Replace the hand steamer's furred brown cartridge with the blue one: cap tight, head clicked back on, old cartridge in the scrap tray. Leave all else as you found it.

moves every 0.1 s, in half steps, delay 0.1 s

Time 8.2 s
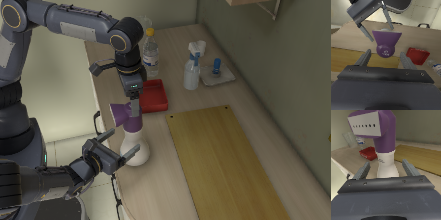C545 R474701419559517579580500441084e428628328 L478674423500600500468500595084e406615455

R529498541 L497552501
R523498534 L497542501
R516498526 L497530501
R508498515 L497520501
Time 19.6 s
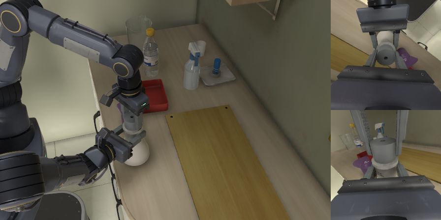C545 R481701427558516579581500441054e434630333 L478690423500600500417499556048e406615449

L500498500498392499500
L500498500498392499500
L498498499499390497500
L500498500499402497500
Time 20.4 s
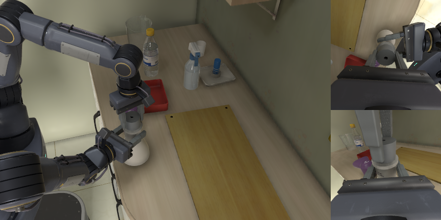C545 R481701427558517579581500441054e434630333 L477690423499600500419500441048e403615440

hold
L497498501500500500500
hold
hold
hold
L497498501500500500511
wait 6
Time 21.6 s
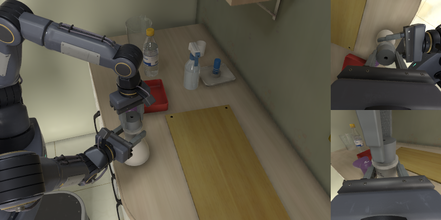C545 R481701427558517579581500441054e434630333 L477690423499600500420500440048e403615441

hold
L499500502500502500500
L500500500501522498500
L500500500499546497500
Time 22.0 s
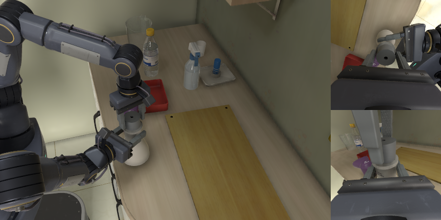C545 R481701427558517579581500441054e434630333 L478690423500600500416500445059e403615441

L497498501498574499500
L497498501500596500500
L499498502500604500500
L499498502500608500500
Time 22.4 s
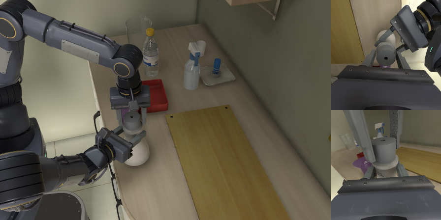C545 R481701427558517579581500441054e434630333 L478690423500600500400500508059e404615446

L497498501500610500500
L497498501500610500500
L497500501500608500500
L499500502501610498500
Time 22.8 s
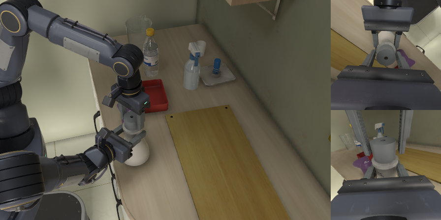C545 R481701427558517579581500441054e434630333 L478690423500600500438500578059e406616452

L497498501501608498500
L497498501500608500500
L499500502500610500500
L500500500500610500500
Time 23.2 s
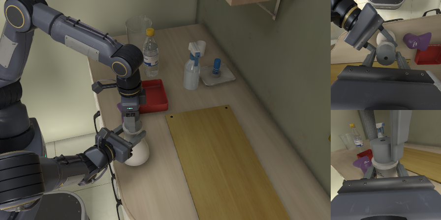C545 R480701427558517579581500441054e434630333 L478690423500600500514500599059e408617457

L497498501500608500500
L497498501500608500500
L497500501500608500500
L498500499500608500500
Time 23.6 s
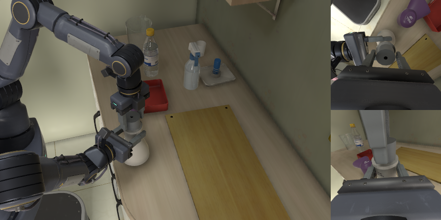C545 R480701427558517579581500441054e434630333 L478690423500600500581500558059e411618462

L497498501501608498500
L497498501501608498500
L497500501500608500500
L500500500500608500500
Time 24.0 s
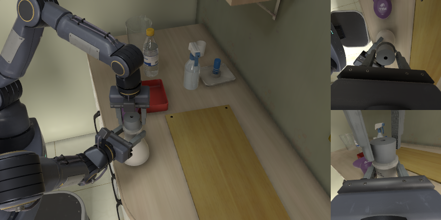C545 R480701427558517579581500441054e434630333 L477690423500600500598500481059e413620466

L499498502500610500500
L497498501500608500500
L497500501500608500500
L497500501501606498500
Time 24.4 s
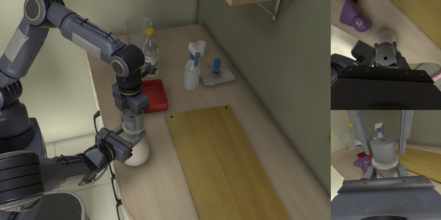C545 R480701427558517579581500441054e434630333 L478690423500600500554500416059e416623470

L497498501501592498500
L498498499500572500500
L500500500500542500500
L499500502500516500500
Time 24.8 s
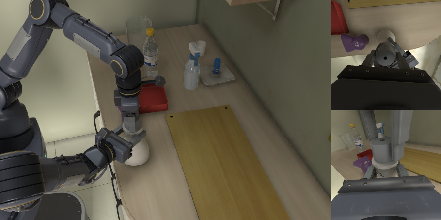C545 R480701427558516579581500441054e434630333 L478690423500600500503500400059e417625472

hold
L497498501500498500460
L498498499500498500460
L498498499498500499460
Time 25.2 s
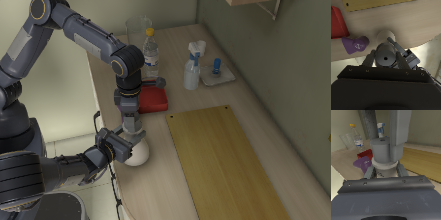C545 R480701427558516580581500441053e434630333 L478690423500600500502500400059e417625472

hold
L499498502500500500460
L498498499500500500490
L497498501500498500490
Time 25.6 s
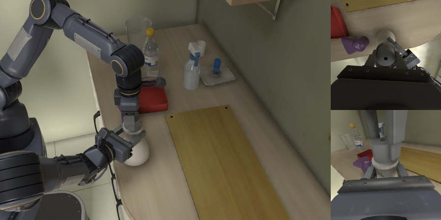C545 R480701427558517579581500441053e434630333 L478690423500600500502500400049e417625473

L498498499500480500490
L498498499500454500500
L498498499500426500500
L498498499500406500500
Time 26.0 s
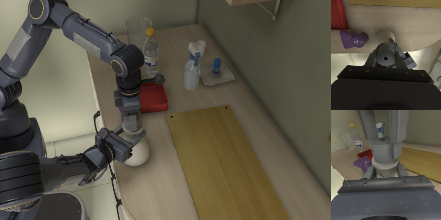C545 R480701427558517580581500441053e434630333 L478690423500600500533500406049e416623471

L498498499500394500500
L498498499500390500500
L498498499500390500500
L499498497500392500500
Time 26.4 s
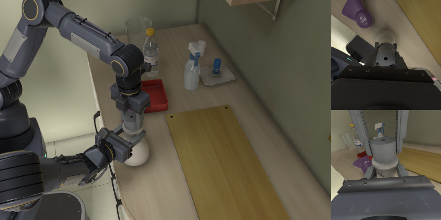C545 R480701427558517579581500441053e434630333 L477690423500600500591500458049e413621467

L499498497500390500500
L499498497498390499500
L499498497498392499500
L501498498498390499500
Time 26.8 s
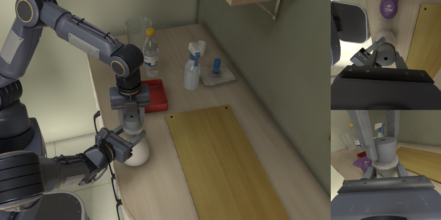C545 R480701427558517579581500441053e434630333 L477690423500600500593500536049e411619463

L501498498498388499500
L501498498498390499500
L501498498498390499500
L503498499498390499500
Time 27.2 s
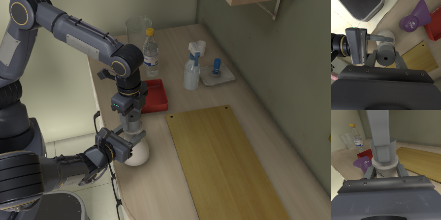C545 R480701427558517579581500441053e434630333 L477690423500600500538500592049e409617459

L503498499498388499500
L503498499499390497500
L503498499499390497500
L502498501499390497500
